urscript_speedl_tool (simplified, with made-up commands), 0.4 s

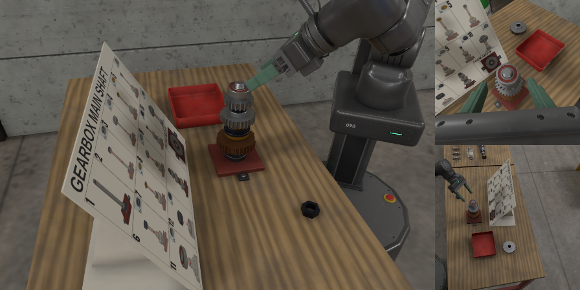R 89 309 617, -63 71 32, 46 0 89, 68. Base. Camera 537, 1 61 79, 100 -2 0

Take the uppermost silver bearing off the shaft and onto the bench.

speedl(in_tool([0.005, 0.001, 0.030, 0.00, 0.00, 0.00]), a=5)
rq_move(97)
set_base([0.000, 0.000, 0.000])
